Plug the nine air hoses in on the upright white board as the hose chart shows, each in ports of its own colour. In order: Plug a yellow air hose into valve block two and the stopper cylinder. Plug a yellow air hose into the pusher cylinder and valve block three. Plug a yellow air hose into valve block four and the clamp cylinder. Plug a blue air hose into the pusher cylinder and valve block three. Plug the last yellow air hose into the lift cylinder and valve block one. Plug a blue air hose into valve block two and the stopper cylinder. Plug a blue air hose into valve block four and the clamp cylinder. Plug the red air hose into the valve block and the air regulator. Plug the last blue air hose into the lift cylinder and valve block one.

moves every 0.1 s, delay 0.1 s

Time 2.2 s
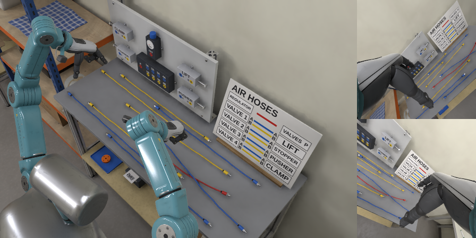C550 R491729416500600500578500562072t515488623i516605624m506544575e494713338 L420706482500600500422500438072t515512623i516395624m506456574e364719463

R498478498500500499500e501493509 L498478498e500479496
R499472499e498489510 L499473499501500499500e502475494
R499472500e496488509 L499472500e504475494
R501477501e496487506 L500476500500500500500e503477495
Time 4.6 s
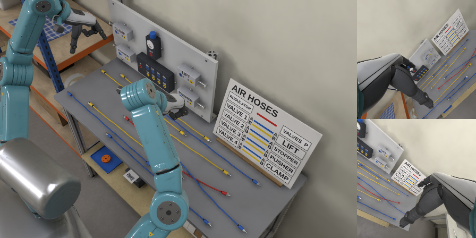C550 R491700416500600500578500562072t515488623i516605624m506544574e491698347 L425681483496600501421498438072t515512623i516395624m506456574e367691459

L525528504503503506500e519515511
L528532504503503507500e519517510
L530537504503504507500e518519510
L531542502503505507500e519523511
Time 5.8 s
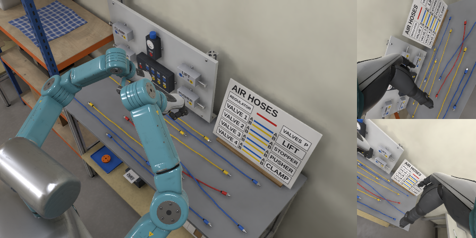C550 R491700416500600500578500562072t515488623i516605624m506544574e491698347 L460740481473595517411482459072t515512623i516394624m506456574e390725472

L515563478499508499500e506552500
L511559477498507498500e503551497
L507555478497506497500e499551494
L503550481497504496500e496551491
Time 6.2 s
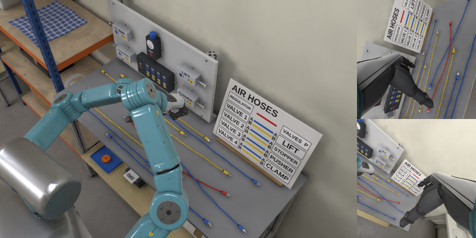C550 R491700416500600500578500562072t515488623i516605624m506544574e491698347 L466767472476596518406482470072t515512623i516395624m506456574e393747472

L500545486498501495500e492550488
L496540491498498494500e489548486
L493536496498496494500e486545485
L489533500499494494500e483542484
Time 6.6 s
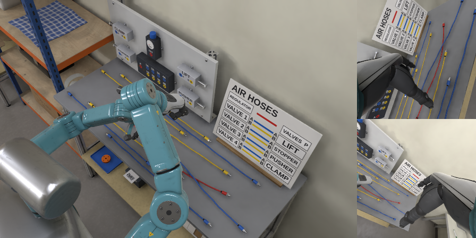C550 R491700416500600500578500562072t515488623i516605624m506544574e491698347 L466785466484598515405489471072t515512623i516395624m506456574e389768467

L486530503499492495500e482538482
L483528505500491496500e481534481
L481526507501491497500e480531481
L479524508501490497500e479527481
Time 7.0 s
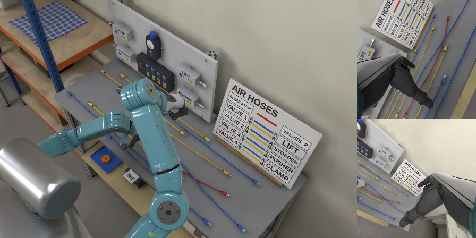C550 R491700416500600500578500562072t515488623i516605624m506544574e491698347 L460798468490599512409496460072t515512623i516395624m506456574e382784460

L478522508501490498500e479524481
L478520508501491499500e481520482
L478517507501492500500e482517484
L479515507502492500500e484514486
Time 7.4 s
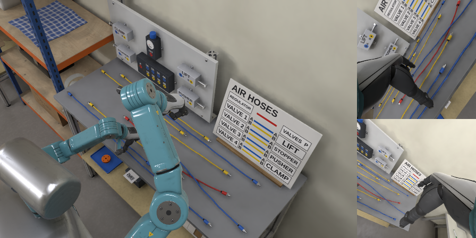C550 R491700416500600500578500562072t515488623i516605624m506544574e491698347 L450807471491599512415499447072t515512623i516395624m506456574e373795451

L481513506502493500500e486511487
L484510505501494501500e488508489
L488507504501496501500e491505492
L491505503501497501500e494504494
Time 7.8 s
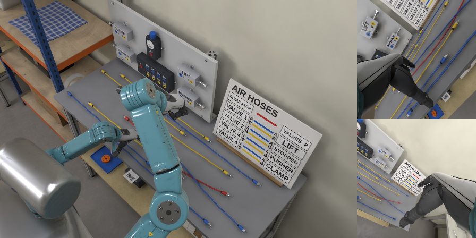C550 R491700416500600500578500562072t515488623i516605624m506544574e491698347 L443812474490599513420500439072t515512623i516395624m506456574e366800446

L494503501501498500500
hold
L500501500
hold
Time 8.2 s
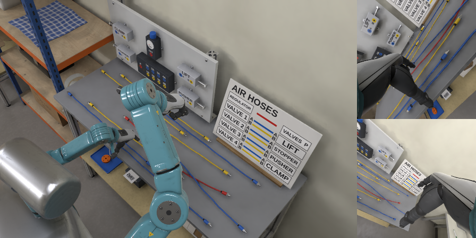C550 R491700416500600500578500562072t515488623i516605624m506544574e491698347 L441813474490598514422500438072t515512623i516395624m506456574e364801444

L500500500
hold
R500501500
R501503501
R504508503
R507515505499499500500e506512505
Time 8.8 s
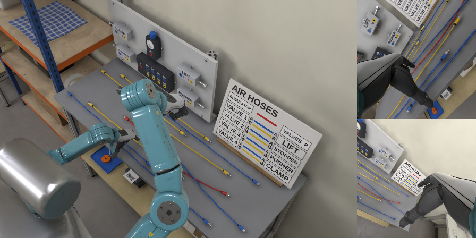C550 R491701416500600500578500562072t515488623i516605624m506544574e491698347 L441813474489598514422500438072t515512623i516395624m506456574e364801444

R510522507499498501500e509518507
R511528509499498501500e511524507
R513534509499498501500e513529506
R514540509499497502500e515535504
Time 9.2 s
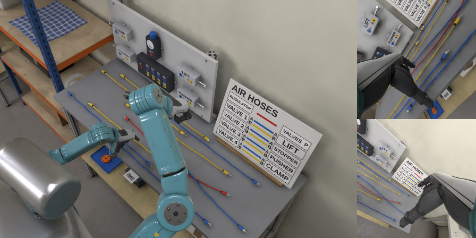C550 R495709419499600499577502564072t515488623i516605624m506544574e495706349 L441813474489598514422500438072t515512623i516395624m506456574e364801444

R515545509499497502500e516539503
R514550508500497502500e514545502
R513555507500497502500e513549500
R511557505501497502500e510553498
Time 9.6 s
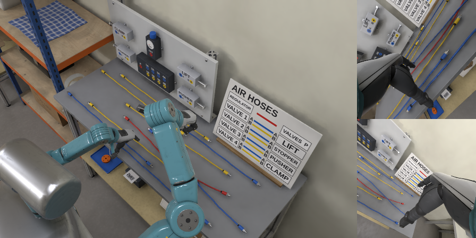C550 R501728422496600498574504567072t515488623i516605624m506544574e501722351 L441813474489598514422500438072t515512623i516395624m506456574e364801444

R510562501500498502500e507558496
R510562498500499502500e504558492
R510562493500499501500e501559487
R511561487500500499500e497559483
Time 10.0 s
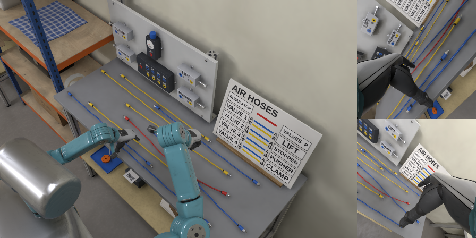C550 R505754423493600498572506569072t515488623i516605624m506544574e504746349 L441813474489598514422500438072t515512623i516395624m506456574e364801444

R511559481499501497500e493557479
R510557477498502496500e490554476
R508554473498502496500e487551473
R506551471498502495500e485547472
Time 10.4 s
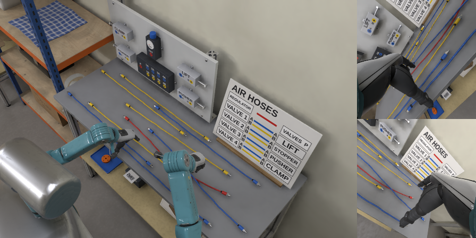C550 R510779416497600497573504569072t515488623i516605624m506544574e502770340 L441813474490598514422500438072t515512623i516395624m506456574e364801444

R504546470497502495500e483541472
R501541469496503495500e481536473
R500535469496503496500e481530473
R499530471496503496500e482526475
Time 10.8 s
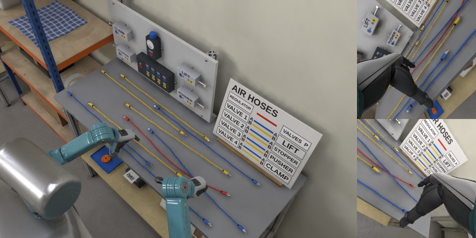C550 R512799403503600494575502566072t515488623i516605624m506544574e495788328 L441813474490598514422500438072t515512623i516395624m506456574e364801444

R499525473496502496500e484521477
R498520476497502496500e485517480
R498515480497502497500e487513484
R498512485e490509488
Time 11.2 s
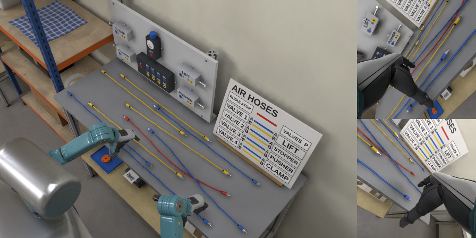C550 R512810391509599489577500563072t515488623i516605624m506544574e487798318 L441813474489598514422500438072t515512623i516395624m506456574e364801444

R499508490498501499500e494505492
R500504495e497503496
hold
hold
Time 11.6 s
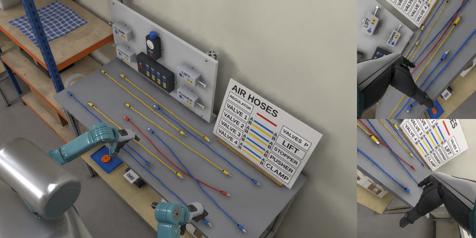C550 R511813386511598486578500562072t515488623i516605624m506544574e484801314 L441813474489598514422500438072t515512623i516395624m506456574e364801444

hold
B501501500
B504506501
B510514503
B516523505
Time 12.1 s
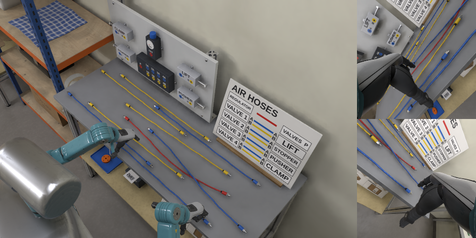C550 R511813387511599486578500562072t515488623i516605624m506544574e484801315 L441813475489598514422500438072t515512623i516395624m506456574e364801445

B521531507
B525537509
B529543510
B533547511
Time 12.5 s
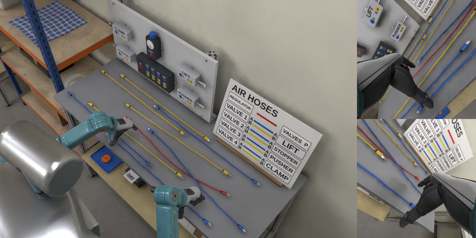C550 R509813405511599487577500564072t515488623i516605624m506544574e484801333 L437813492489598514423500436072t515512623i516395624m506456574e361801460

B535551511
B536553512
B537554512
B537554512
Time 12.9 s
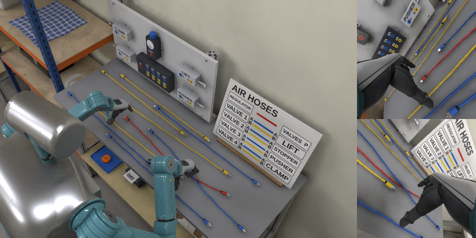C550 R505813437511598487575500567072t515488623i516605624m506544574e482801363 L429813521489598513425500433072t515512623i516395624m506456574e354801486

R500500500 B536552512
B533549511
B530545510
B527540509
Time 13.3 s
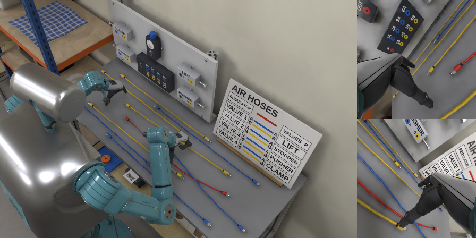C550 R499813470512598487572500569072t515488623i516605624m506544574e479801395 L420813551488599513428500431072t515512623i516395624m506456574e347801513

B523533508
B518526506
B513519504
B508511502
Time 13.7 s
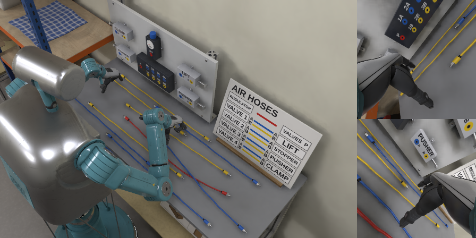C550 R494813491512598487570500571072t515488623i516605624m506544574e476801416 L414813570488599512430500429072t515512623i516395624m506456574e341801531

hold
hold
hold
hold
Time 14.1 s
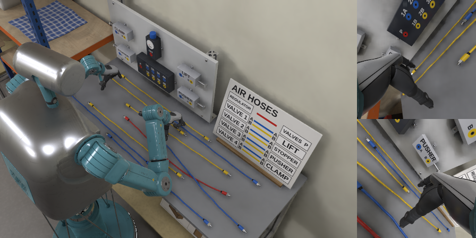C550 R493813494512598488570500571072t515488623i516605624m506544574e475801420 L413813573488598512430500429072t515512623i516395624m506456574e340801534

hold
hold
hold
R500501502499500499500t500504501i499496501 L497501505501500501500t500496501i499504501
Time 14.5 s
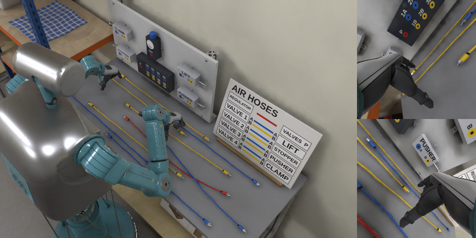C550 R493813494512598488570500571072t515488623i516605624m506544574e475801419 L413813573488598512430500429072t515512623i516395624m506456574e340801534

R501502504498500497500t500510501i499491501 L494502512502500502500t500490501i499509501
R502502508497501495500t500511501i500489501 L490503521504500503500t500489501i500511501
R503503511496501494500t500512500i500487497 L486503529507500504500t500488500i500513497
R505505513495501492500t500511495i500487490 L481505537509499505500t500490495i500513490
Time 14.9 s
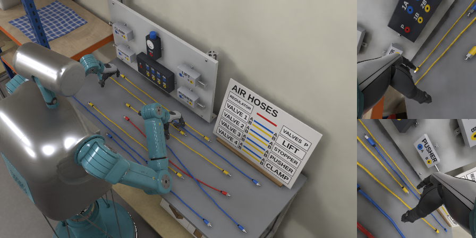C550 R494814497517597484571499571056t515498624i515595625m506544574e475800422 L409814580484597517430501429056t515502624i515405625m506456574e338800535

R505506515494501491500t500512488i501487484 L479506542509499506500t500488489i501513484
R505506516494501490500t500512483i501489485 L479507543509500506500t500488484i501511486
R506508516495501491500t500509487i501490492 L481508542509500505500t500490486i501510492
R506512514496501492500t501511492i501490497 L484511536508500505500t501489491i501510497
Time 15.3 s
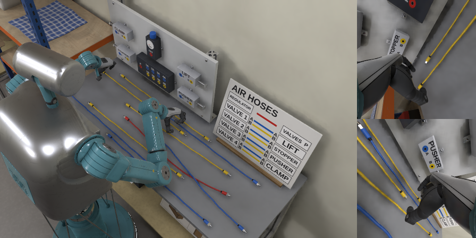C550 R497816503529592476572496570032t516514611i516577609m506544574e475798429 L400817598476593529430504429032t516487612i516423609m506456574e333796539

R506514513497501494500t501510497i501489500 L489514530507500504500t501490496i501510499
R506516510498501496500t501510499i501489500 L495515523505500502500t501489499i501511500
R505515508499500497500t501509500i501495500 L498515516503500501500t501491500i501505500
R504512505t501506500i501496500 L500512510502500501500i501505500
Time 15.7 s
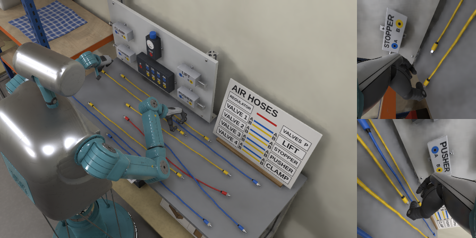C550 R500822507536589471572493569014t517525607i517565608m506544574e474797434 L396822610472589536430507429014t517474606i517435608m506456574e331794540

R503508503499500499500t501505500 L500508506t501495500
Rt499496499i500497499 L500504502t499504500i500504499
Rt500504497i501490496m500500498 Lt500496497i501510495m500500497
Rt500501500i500499500m500499500 Lt500499500i499500500m500501500
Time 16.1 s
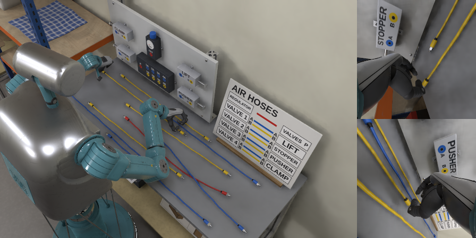C550 R501825509537588470572493569009t517529606i518562607m506544574e473797435 L396825612471588537430507429008t517471606i518439607m506456574e332795540

Rm500500501 Li500498501m500500501
Rt501500500i500502501m500500501 Lt501498499i500500501m500500501
R500502500t500501501i499502501 L501502500t500500501i499498501m500499501
R500505500501499500500t500501500 L501504500
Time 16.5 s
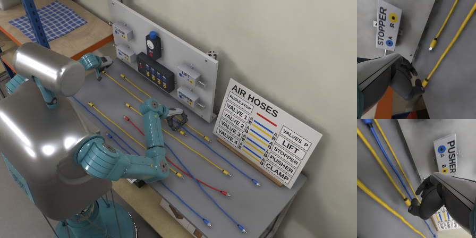C550 R501825509537588470572493569006t518531606i518560607m506543574e473797435 L396825612471588537430507429004t518467605i518441607m506457574e332795540

R499509500 L501508501t500501501
R499513500500498501500i500501500 L500513500i500499500
R499515500 L500515500
R500515500500499500500 L500515500
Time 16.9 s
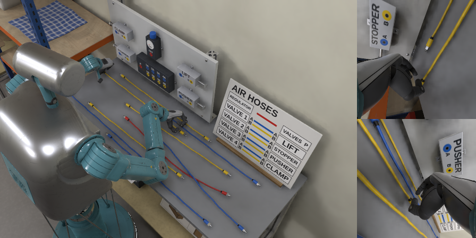C550 R500829509537588471571493570005t518532606i518561608m506543574e472798433 L397829612471588537430507429006t518468606i518439608m506456575e332796539

R500512500 L500512500
R500508500 L500508500
R500504500 L500504500
hold
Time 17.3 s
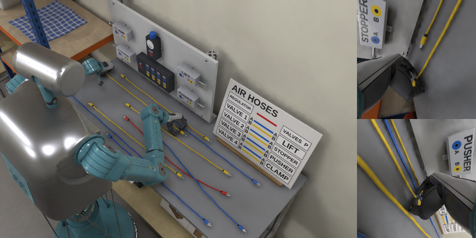C550 R500834509538588472570493571005t518532606i518562608m506543574e471800433 L396834612471588537430507429006t518468606i518438608m506456575e333797538

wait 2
L500502500
L500503500
hold
Lt501500501
hold
Lt501500502
hold
Rt500505500i500495500 Lt501496501i500505500
hold
Ri501495500 Lt501496500
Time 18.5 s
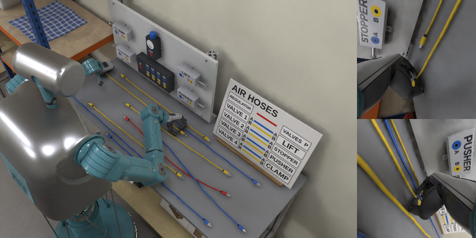C550 R500834509538588472570493571004t518533606i518562608m506543574e471800432 L397834612471588537430507429004t517467606i518439608m506456575e333797538

Ri501494499 Li501505500
hold
Ri501494499 Lt501499500i501505500
Rt500501500i500499500 Lt501500500i499500500
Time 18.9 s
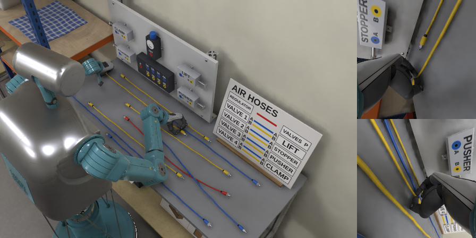C550 R500834509538588472570492571000t518537606i518557608m506543574e471800433 L397834612471588538430507429000t517463606i519444608m506456575e333797538

Rt500499500 Lt500498498i500504498m500500499
Rt501502498i501496497m500500499 Lt501494497i501507496m500500497
Rt501506496i502491495m500500497 Lt501491495i502510494
Rt501509495i502489494 Li502510495m500500497
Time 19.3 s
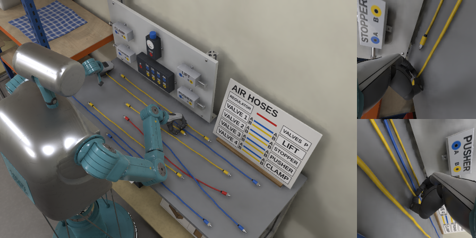C550 R500834509538588472570493571000t518537606i518557608m506543574e471800433 L397834612471588538430508429000t517463606i519445607m506456574e333797538

Rm500500497 Lm500500497
Rm500500497 L500501499m500500497
R500499500m500500497 L500500499m500500497
R500495500m500500497 L500496500t501491496m500500497
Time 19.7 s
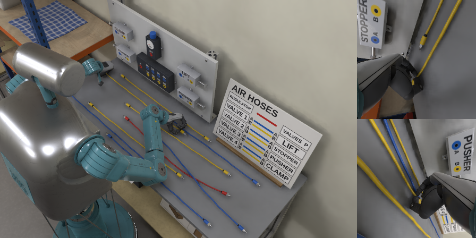C550 R500834509538588472570493571000t518538605i519555607m506543570e471800432 L397834612471588537430507429000t517463605i519446607m506456570e333797538

R500491500i502490495m500500497 L500492500m500500497
R500487500t500506497i501493496m500500497 L500487500t501494497i501507496m500500497
R500485500t500503499i501495498m500500497e506495502 L500484500t501496499i501504498m500500497
R500485500m500500497 L500484501m500500497
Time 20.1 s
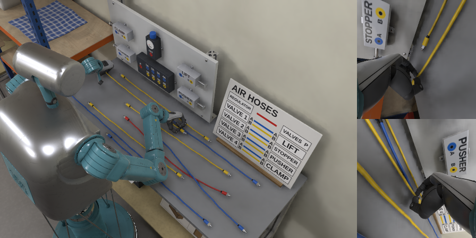C550 R500830509537588472570493571000t518538606i519554608m506544566e472799433 L397831612471588537430507429000t517463606i519446608m506456566e332796538

R500489499m500501498 L500488501m500499498
R500493500t500504498m500501498 L500493500
hold
hold
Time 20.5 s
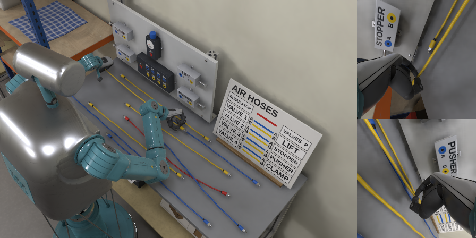C550 R500826509537588472570493571000t518537606i519554608m506544563e473798434 L397826612471588537430507429000t518463606i520446608m506455563e332795540

hold
hold
Li500505497
hold
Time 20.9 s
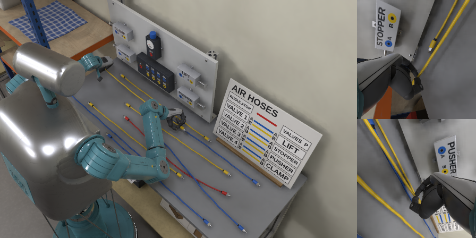C550 R500825509537588472570493571000t518537606i519554608m506545563e473798434 L397826612471588537430507429000t518463606i520446608m506455563e332795540

Le507508493
Le515515485
Lt501495497e518517482
Lt501495498e517513485
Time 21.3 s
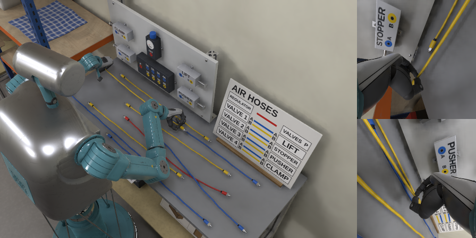C550 R500825509537588472570493571000t518537606i519554608m506545563e473798434 L397826612471588537430507429000t517463606i519446608m506455563e335798537

hold
hold
L499500501
hold
